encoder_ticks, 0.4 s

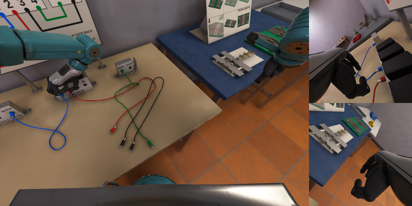R joints 94 69 -79 125 57 -110 108, 455 -382 180, 0 0 -100, 50 -87 0, 10, tips 17 29 106, 18 65 107, 6 44 74. L joints 104 25 -127 66 -83 114 -9, 488 364 79, -16 27 -95, 68 -67 -31, 11, tips 17 -28 106, 18 -65 108, 7 -43 72. Torso joints 272. Base. Head -1 56. Camera 153 -1 494, 56 -1 -83, -2 -100 0
3118,2833,1146,3469,2694,794,3272,10,17,29,106,18,65,107,6,44,74,3233,2334,601,2802,1104,3347,1949,11,17,-28,106,18,-65,108,7,-43,72,272,0,0,2048,2034,2686

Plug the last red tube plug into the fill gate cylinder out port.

3120,2833,1148,3470,2696,792,3272,11,17,28,106,18,65,107,6,44,74,3292,2431,617,2956,1357,3322,2275,11,17,-28,106,18,-66,108,6,-43,74,271,0,0,2048,2036,2684
